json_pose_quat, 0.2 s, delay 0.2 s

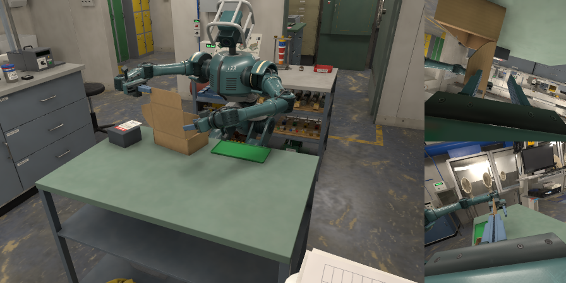R 575 -61 275, 1 100 1, 100 0 -2, 2. L 576 175 169, 3 -93 -36, 100 6 -6, 56. Base. Camera 1468 1010 706, -69 -56 -45, -62 78 -3
{"right": {"position": [0.575, -0.061, 0.275], "rotation": [0.505, -0.503, -0.492, -0.500], "gripper": 0.002}, "left": {"position": [0.576, 0.175, 0.169], "rotation": [0.394, 0.553, 0.612, -0.406], "gripper": 0.056}, "base": [0.000, 0.000, 0.000]}

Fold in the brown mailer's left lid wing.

{"right": {"position": [0.576, -0.061, 0.274], "rotation": [0.498, -0.508, -0.494, -0.500], "gripper": 0.000}, "left": {"position": [0.568, 0.112, 0.170], "rotation": [0.380, 0.573, 0.590, -0.424], "gripper": 0.044}}
